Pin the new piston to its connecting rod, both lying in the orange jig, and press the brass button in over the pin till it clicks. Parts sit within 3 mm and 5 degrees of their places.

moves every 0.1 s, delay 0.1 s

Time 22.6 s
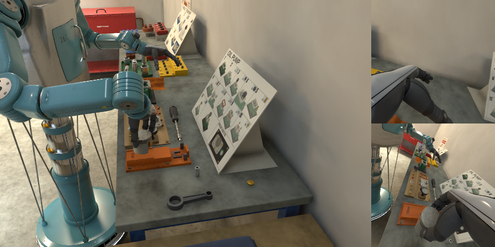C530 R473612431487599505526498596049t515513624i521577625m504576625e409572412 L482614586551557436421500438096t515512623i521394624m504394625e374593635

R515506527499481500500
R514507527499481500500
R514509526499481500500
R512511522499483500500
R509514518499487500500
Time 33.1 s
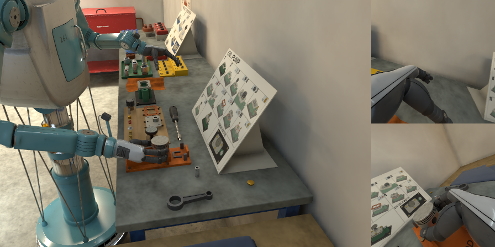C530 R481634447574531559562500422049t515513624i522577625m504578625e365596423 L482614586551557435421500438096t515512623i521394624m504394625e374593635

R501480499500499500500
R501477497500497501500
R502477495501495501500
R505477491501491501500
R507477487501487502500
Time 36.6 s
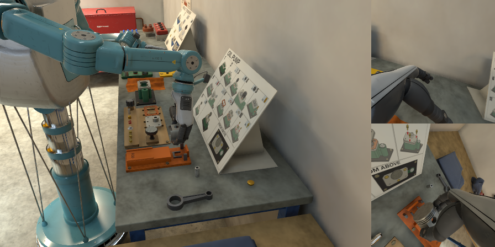C530 R495623449463588529517537409049t516513624i522577625m504578625e440554437 L482614586551557436421500438096t515512623i521394624m504394625e374593635

R500510500
hold
hold
hold
R500507499499500499500
R500514499
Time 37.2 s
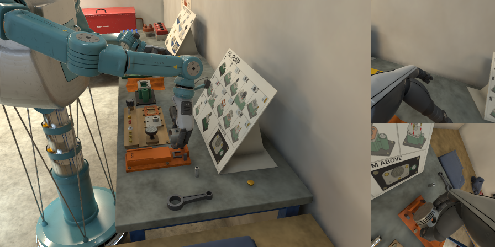C530 R495626449463588529516537408049t516513624i522577625m504578625e440556439 L482614586551557435421500438096t515512623i521394624m504394625e374593635

R501516499500500499500
R502513499
R501511500500500499500
R501510500
R501508500
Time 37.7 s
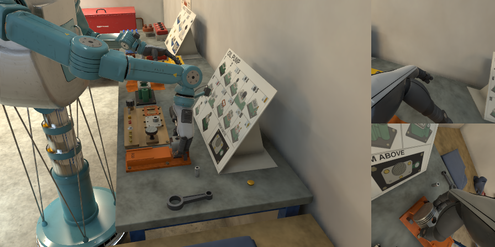C530 R495634449464589528517536408049t516513624i522577625m504578625e440559442 L482614586551557435421500438096t515512623i521394624m504394625e374593635

R501506500
R500503500
hold
hold
R500501501t501525496i499483497m501491499
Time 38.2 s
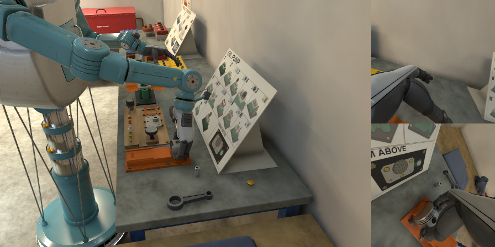C530 R495636449464589528517536408049t516513624i522577625m504578625e440560443 L482614586551557435421500438096t515512623i521394624m504394625e374593635

Rt500508499i499494499m500497499
R500500500t500499500i500501500m500501500
Rt500499500i500501500
Rt500499500i501502500m500502500
Rt500499500i500502500m500502500
Rt500495500i500506500m500506500
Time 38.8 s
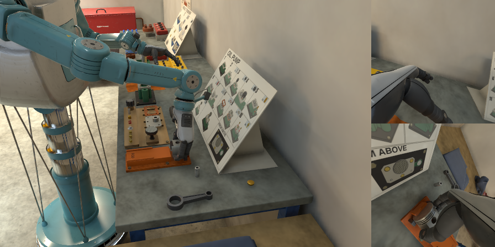C530 R495636449464589528517536408055t515510624i522580625m504580625e440560443 L482614586551557435421500438096t515512623i521394624m504394625e374593635

Rt500496500m500505500
Rt500499500i500503500m500503500
hold
R500499500t500498500i500503500m500503500
R499492500t500495500i500506500m500506500
R498484500t500498500i500503500m500503500
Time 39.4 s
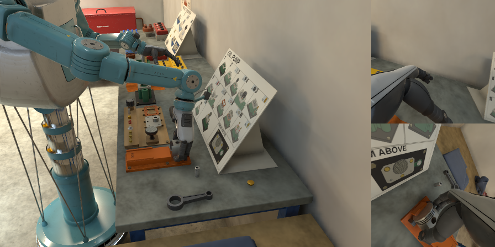C530 R495636449464589528517536408062t515508624i521585625m504585625e440560443 L482614586551557435421500438096t515512623i521394624m504394625e374593635

R497479499t500496500i500504500m500504500
R497476499
R497471500e498484486
R496468500t500499500e499483486
R496473499e498486488
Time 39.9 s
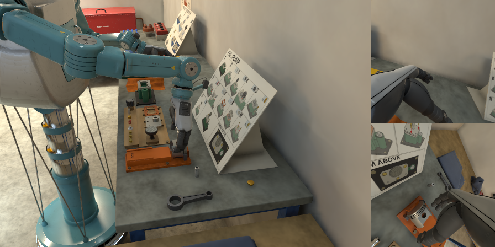C530 R494623448465589528517536408073t515502624i522591625m504591625e439553434 L482614586551557435421500438096t515512623i521394624m504394625e374593635

R497482499
R499491500
R500497500
hold
hold
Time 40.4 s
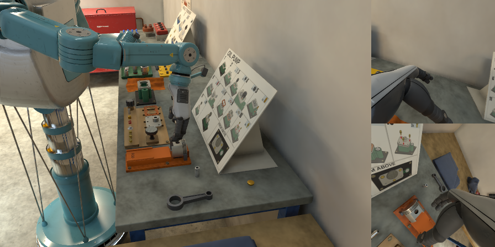C530 R493616448464589528517536408074t515502624i522591625m504591625e439550432 L482614586551557435421500438096t515512623i521394624m504394625e374593635

Ri499501500m500499500
Rt500497500i498505500m500488498
Rt500492500i496510500m501468484
Rt500488499i495510499m502456461
Rt500489498i496509498m502467455
Rm502484467
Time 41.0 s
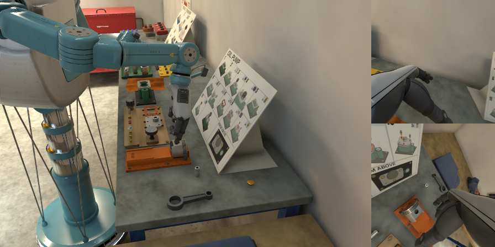C530 R493616448464589528517536408069t515491624i516602625m505547590e439550432 L482614586551557435421500438096t515512623i521394624m504394625e374593635

Rt500497499
Rm500499495
hold
hold
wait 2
R504501496502499497500
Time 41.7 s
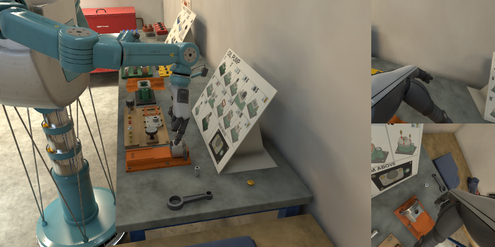C530 R493616448464589528517536408071t515488623i516605624m506543575e439551432 L482614586551557435421500438096t515512623i521394624m504394625e374593635

R507502492504497493500
R510503487505496488500
R513503484506496485500
R514503482507496484500
R514503482507495484500t500503501i500497501
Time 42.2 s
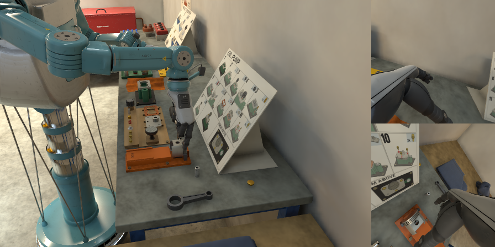C530 R499618442481592535531539413071t515488623i516605624m506543575e432551422 L482614586551557435421500438096t515512623i521394624m504394625e374593635

R513504482507495483500
R513504483507496482500t500508502i500491502
R511504483507496482500t500512501i499487501
R510503482506496482500t500514501i499485501
R508503482506497482500t500511500i500488500
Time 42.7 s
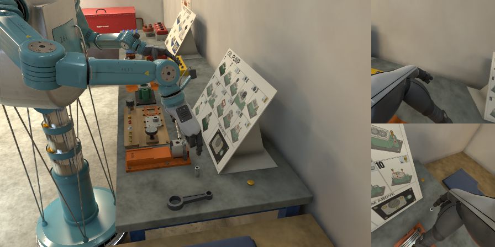C530 R506620434504589545548538421055t515498625i515593626m506543575e424554414 L482614586550557435421500438096t515512623i521394624m504394625e374593636

R506504483505497482500t500510500i500489500
R505504482505498482500t500511500i500490500
R504504482505498482500t500511500i500489500
R501504482504499482500t500510500i500495500e480503489
R499504482504500481500t500508500i500494500
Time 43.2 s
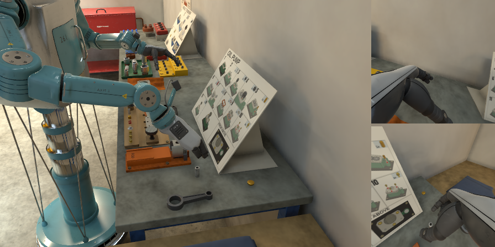C530 R510621424532578554564525427029t515516625i515576626m506543575e410557405 L482614586550557435421500438096t515512623i521394624m504394625e374593636

R497504481503501481500t500504499i501492499m500500499
R494504479503502482500t500499500i500497500
R489503479502504483500t500500499i500498500
R484502478501507485500t501511498i501491498m500500499
R479502478499512490500t500503500i500501500m500500501
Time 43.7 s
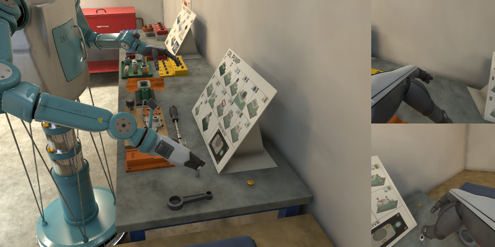C530 R507622413557562554565507424020t515521624i516570625m506543574e397565402 L482614586550557435421500438096t515512623i521394624m504394625e374593635

R476502478497516495500m500500501
R475504480496518500500i499506501
R476507483496518503500
R479512486496517505500t500499500e488507502
R481516489497516506500
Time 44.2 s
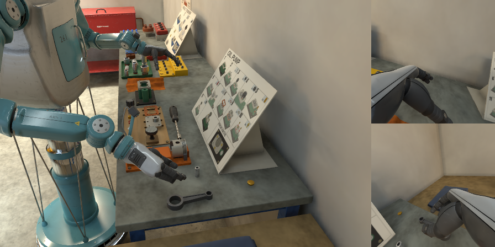C530 R495625403570565530539501408021t515522624i515572625m506543574e383573403 L482614586550557435421500438096t515512623i521394624m504394625e374593635

R486514492498512506500
R490510494498508505500
R495506497
hold
hold
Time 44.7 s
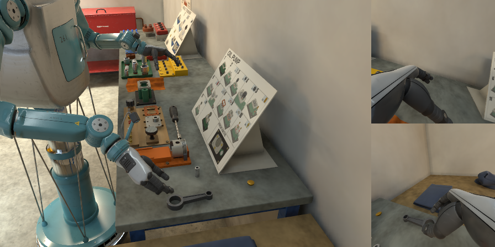C530 R490630399569570519527500404021t515522624i515572625m506543574e382575404 L482614586551557435421500438096t515512623i521394624m504394625e374593635

hold
R508506499
R515512499500501500500
R520517499
R521518499
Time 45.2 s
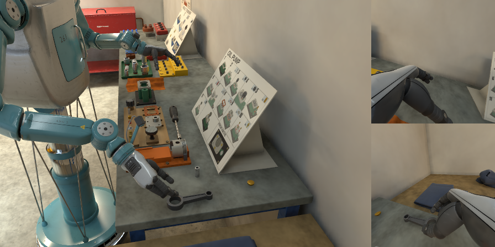C530 R495634399569570519526500404021t515522624i515572625m506543574e387580408 L482614586551557436421500438096t515512623i521394624m504394625e374593635

R517516499
R511512500
R507510501
R507509501500501499500
R506509501
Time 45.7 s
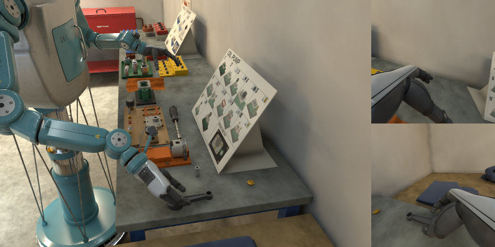C530 R502641399569570519526500403021t515522624i515572625m506543574e394585414 L482614586551557435421500438096t515512623i521394624m504394625e374593635

R506508501500500500500
R503505501
R501502501
hold
hold
Rt500505500i500495500
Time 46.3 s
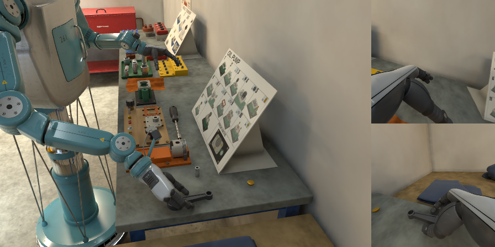C530 R503643399569570519526500403021t515522624i515572625m506543574e396586416 L482614586551557435421500438096t515512623i521394624m504394625e374593635

hold
Ri500495500
Rt500504500i500495500
Rt500503500i500495500
Rt500503500i500494500
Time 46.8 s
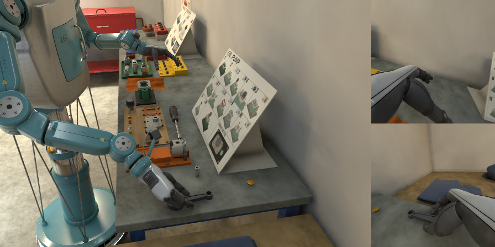C530 R503643399569570519526500403011t515528624i516565626m506543574e396586416 L482614586551557435421500438096t515512623i521394624m504394625e374593635

Rt500504500i500494500
Ri500494500
Rt500504500i501494500
Rt500499500i501497499
Rt501512496i503486495m500500498
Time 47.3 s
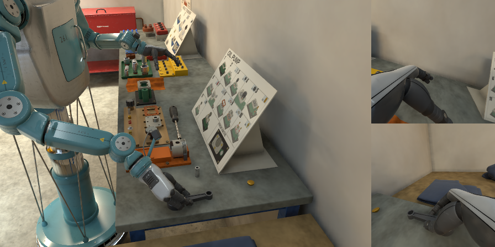C530 R503643399569570519526500403006t515530625i516560626m506543574e396586416 L482614586551557435421500438096t515512623i521394624m504394625e374593635

Rt502525490i504475488m500500497
Rt504535484i506468482
Rt504533485i505468483m500500497
Rm500500497
Rm500500497
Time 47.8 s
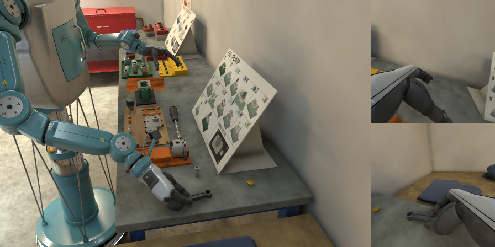C530 R503643399569570519526500403003t515533624i516558625m506544569e396586416 L482614586551557435421500438096t515512623i521394624m504394625e374593635

Rm500500497
hold
Rm500500497
hold
Rm500500497
R500498500
R500490500
R500480500m500501498e497489488
R500474499
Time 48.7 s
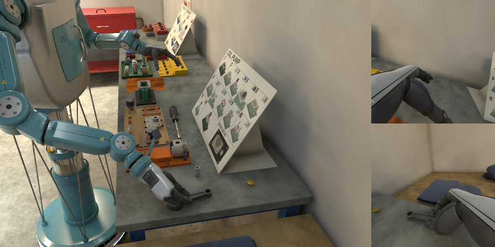C530 R503641399569570519526500403003t514533624i516558625m506544564e395584414 L482614586550557435421500438096t515512623i521394624m504394625e374593635

R500471499
R500470500
R499471501
R495472507500501500500
R489473514t506532486
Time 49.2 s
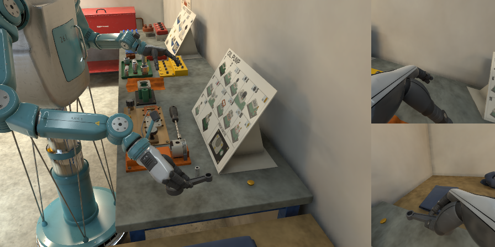C530 R503626400569570518526500403003t514533624i516558625m506545563e392578408 L482614586551557435421500438096t515512623i521394624m504394625e374593635

R481474524499501500500e486489488
R475475531498502499500e485490490
R470481537499503499500e485495494
R467487538499503499500e486501498
R465495539500503500500e487506501
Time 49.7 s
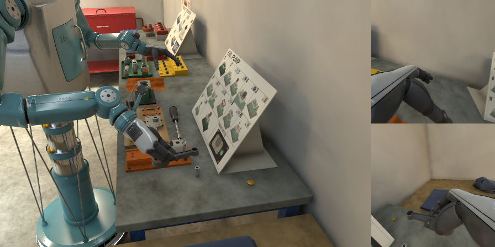C530 R491614414571569514522498402003t515533624i516558625m506545563e384574404 L482614586551557435421500438096t515512623i521394624m504394625e374593635

R464500539500503500500e488510505
R463506538500504500500t506532485e488513508
R463512536501504500500
R464520533502503501500
R467526530502503501500
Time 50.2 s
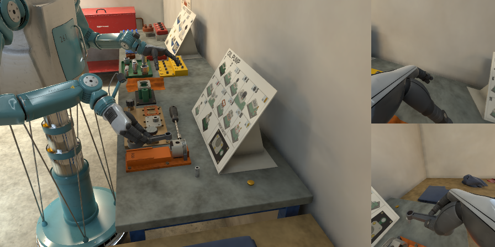C530 R471616434572569510515498401003t515533624i516558625m506545563e377582408 L482614586551557435421500438096t515512623i521394624m504394625e374593635

R474529524
R481529518501501500500e490515513
R489525510e495509508
R495519504
R499511501
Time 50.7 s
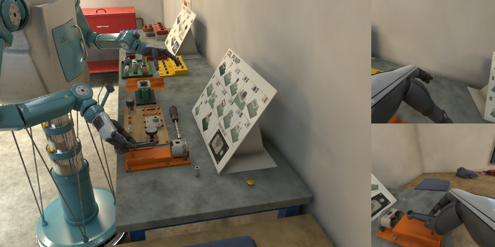C530 R461629443572569509513500401003t515533624i516558625m506545563e373588414 L482614586550557435421500438096t515512623i521394624m504394625e374593635

hold
hold
Rt507532485
hold
hold
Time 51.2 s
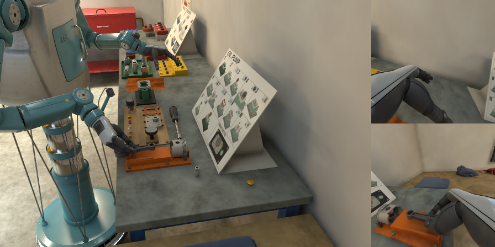C530 R461632443571569509513500401003t516533624i516558625m506545563e372589415 L482614586551557435421500438096t515512623i521394624m504394625e374593635

R499503499500501500500
R499507498
R499509499
R499507500
Rt502532485
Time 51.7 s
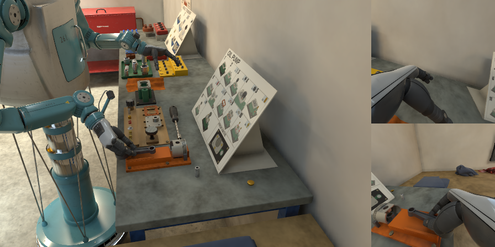C530 R460635443572569509512500401003t519533624i516558625m506545563e372590416 L482614586551557435421500438096t515512623i521394624m504394625e374593635

hold
hold
R508500502t501525490i505474488
R517500503t500519493i504480491
R522500504t500515495i503484494
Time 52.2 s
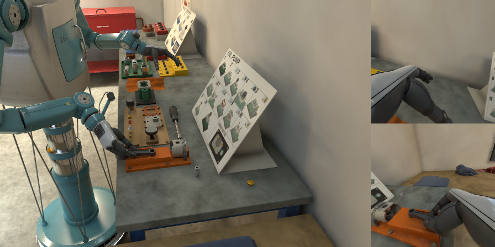C530 R461636443572569509512500401003t519533624i516558625m506545563e372590416 L482614586551557435421500438096t515512623i521394624m504394625e374593635

R522500505t499512496i500486494
R522499504t500511497i496488495e517505507
R521499504t501509497i499490496
R519499504t503509498i501491497
R516500504t503508498i501492498
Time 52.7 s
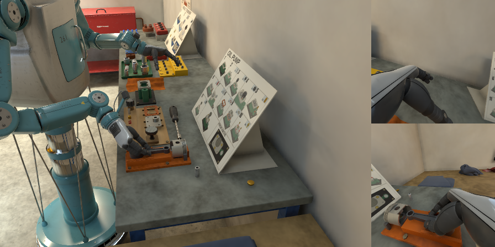C530 R474636445571569509512500401005t515532624i516559625m506545563e382595422 L482614586551557436421500438096t515512623i521394624m504394625e374593635

R509500502t503507498i501492498
Ri501493498
hold
Rt502506499
hold
R502500501t502505499i501494498m500500501
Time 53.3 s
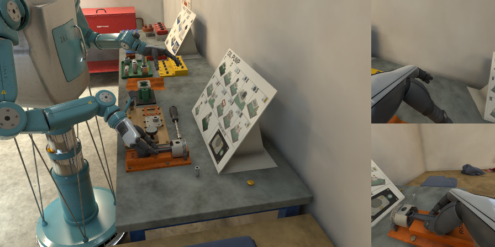C530 R477636446572569509512500401005t516531624i516559626m506545563e384595423 L482614586551557435421500438096t515512623i521394624m504394625e374593635

R505500501m500500502
R508499502t502505499i501495499
R508499502t501504499m500500502
R507500502m500500502
R503500501
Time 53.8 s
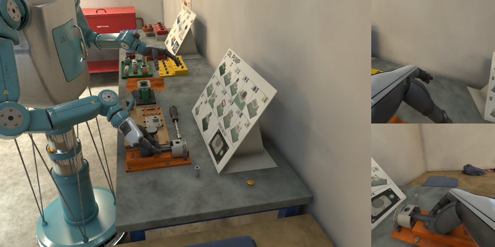C530 R480636447571569509512500401006t516531624i516559626m506545565e386596425 L482614586551557436421500438096t515512623i521394624m504394625e374593635

Ri500495498m500500502
hold
hold
R498500499t501504499i501496499
R497500499
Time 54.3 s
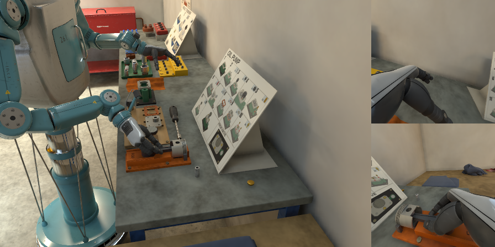C530 R481636447571569509512500401006t516531624i516559626m506544567e386596425 L482614586551557435421500438096t515512623i521394624m504394625e374593635

R499500500m500499501
R502500500
hold
hold
hold
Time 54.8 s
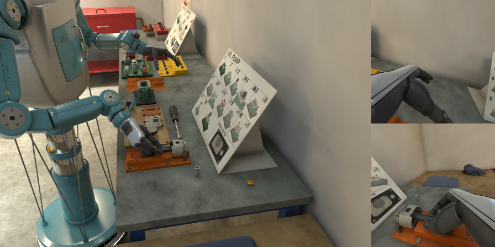C530 R481636447571569509512500401005t516531624i516559626m506543568e386596425 L482614586551557435421500438096t515512623i521394624m504394625e374593635

R499500500
R498500500
R499500500
R501499500
R502499501
hold
R501500500
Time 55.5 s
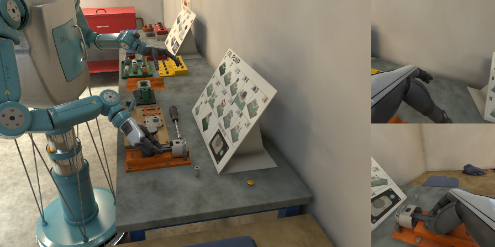C530 R481636447571569509512500401005t516531624i516559626m506543568e386596425 L482614586551557435421500438096t515512623i521394624m504394625e374593635

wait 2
Rt500502500i500498500
Rt500501500i500499500
Rt500499500i500501500
Rt500498500i500502500
Rt500497500i500503500
Ri500503500
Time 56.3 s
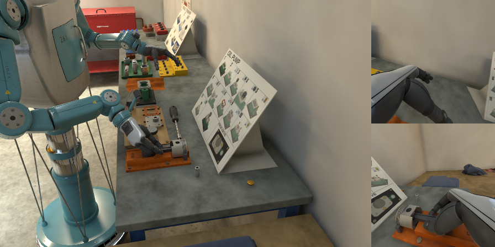C530 R481636447572569509512500401007t516530624i516561626m506544568e386596425 L482614586551557435421500438096t515512623i521394624m504394625e374593635

Rt500497500i499506500m500500502
Rt499499500m500499503
Ri499503499m500499504
hold
Rm500500502
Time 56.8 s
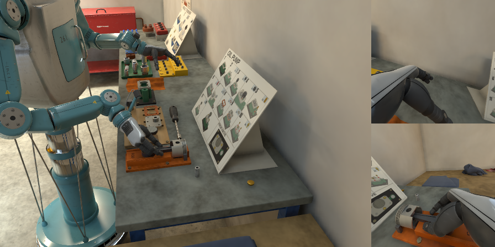C530 R481636447571569509512500401013t515527625i515567626m507543571e386596425 L482614586551557435421500438096t515512623i521394624m504394625e374593635

Rm500501502
R499495501t500495500i500505500
R498487502t500494500i500507500e502495494
R494477505t500494500
R489470509i500503500
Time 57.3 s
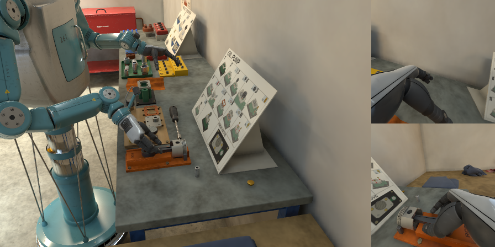C530 R480630448572569509512500401021t515522625i515573625m507543574e387595424 L482614586551557435421500438096t515512623i521394624m504394625e374593635

R487471511
R489476510
R493485507
R497494504
R499499501
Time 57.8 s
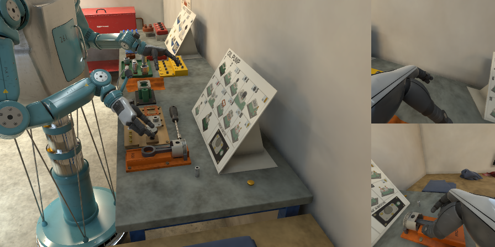C530 R475620452571569509512500401023t515520625i515573625m507543574e386595423 L482614586551557435421500438096t515512623i521394624m504394625e374593635

hold
hold
R507498492500496499500
R514496483501491498500t500504500i500498500
R520495473501487498500i500496500e497473468
R524494467501485497500e496466464
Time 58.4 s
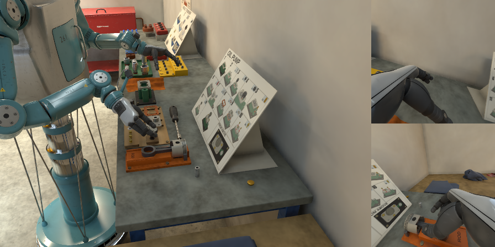C530 R479619448572568515520501402021t515522625i515573625m507543574e385589416 L482614586551557435421500438096t515512623i521394624m504394625e374593635

R526493464501483496500t500503500i500498500e495463466
R525495463502482496500t500505499i500497499m500500498e494463470
R523500461502482495500t500501500i500499500m499500500e494467476
R520506461502482495500t500503499i500497500m500500499
R515516463503484495500t500499500i500502500m500500502
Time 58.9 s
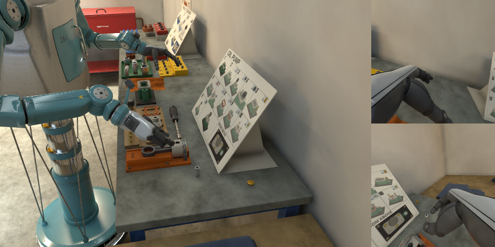C530 R492618430568563539549500413014t515527624i515569625m506543573e383572402 L482614586551557435421500438096t515512623i521394624m504394625e374593636

R511524467503486496500t500498500i500500501
R506526476502490497500i500501500
R503520486501494498500
R501511493501497499500
hold
